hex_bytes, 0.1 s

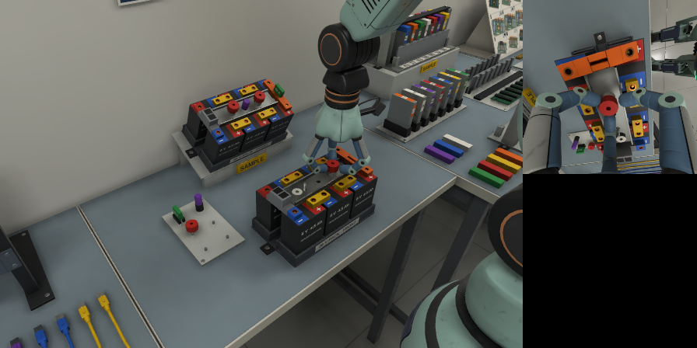R 140 458 599, 1 100 1, -8 1 -100, 29, tips 0 -23 133, 19 11 132, -19 11 133. Base. Camera 584, -1 62 79, 100 1 0

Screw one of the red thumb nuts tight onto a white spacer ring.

8008008007F57F868DDB380081F8007E87F38018197F4800800800800
